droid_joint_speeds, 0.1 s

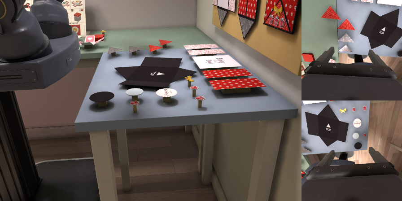R joints 0 6 12 103 -22 76 18, 386 -223 303, 0 0 -100, 0 -100 0, 110. L joints -15 13 -1 103 -21 70 22, 405 185 272, 0 0 -100, 0 -100 0, 110. Torso joints 534. Camera 399 -920 313, 3 90 -43, 100 -6 -4

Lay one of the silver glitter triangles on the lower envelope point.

[-0.01, 0.02, 0.01, -0.02, 0.01, 0.02, 0.01, 0.00, 0.01, 0.00, 0.00, -0.02, 0.00, 0.03, -0.02, 0.31, 0.000]
